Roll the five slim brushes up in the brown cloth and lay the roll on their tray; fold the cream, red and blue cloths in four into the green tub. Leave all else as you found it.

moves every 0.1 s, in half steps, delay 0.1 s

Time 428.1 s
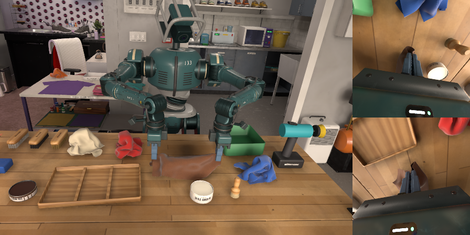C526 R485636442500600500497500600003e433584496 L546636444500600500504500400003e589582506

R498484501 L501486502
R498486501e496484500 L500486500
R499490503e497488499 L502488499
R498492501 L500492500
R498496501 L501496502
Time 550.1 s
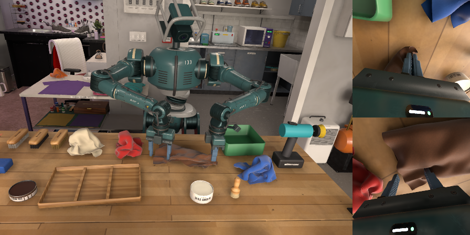C526 R489652467500600500597500478066e422582499 L545647460500600500504500400003e598588512

R504500498500500500492
R504500498
R504500498502500499495
R504500500
R504500500500500500496
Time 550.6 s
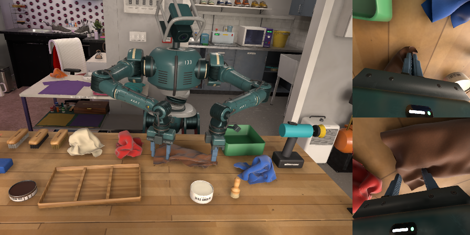C526 R490652467500600500597500478053e423582498 L545647460500600500504500400003e598588512

R504500498
R504500498500500500496
R504500498
R504500498
hold
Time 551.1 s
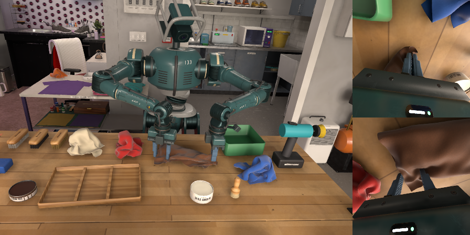C526 R491652467500600500597500478045e424582498 L545647460500600500504500400003e598588512

hold
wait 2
R502502499499500498500
R502502499498500496500
R500500500498500496500
R498500501498500496500
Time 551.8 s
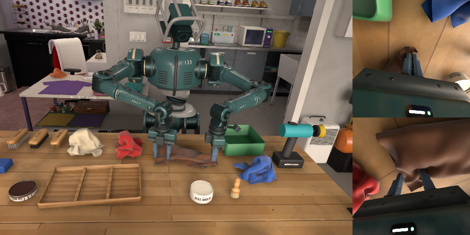C526 R491652467502600500597498478045e424582498 L545647460500600500504500400003e598588512

R500500500500500496500
R500500500500500496500
hold
hold
hold
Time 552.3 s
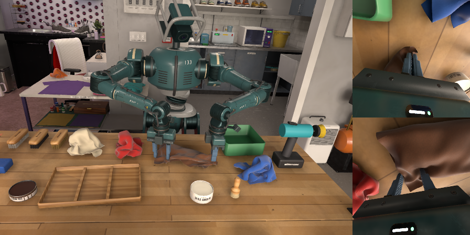C526 R491652467505600499597495478045e422583499 L545647460500600500504500400003e598588512

hold
R500504500
R500506500
R500508500
R502510499
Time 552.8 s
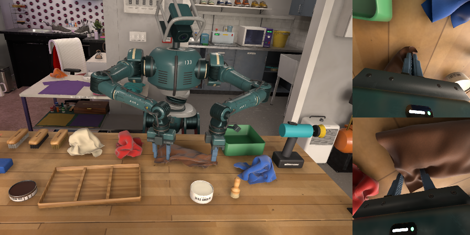C526 R491653467505600499597495478045e422583499 L545647460500600500504500400003e598588512

hold
R500510500
hold
R500508500499500498500
hold
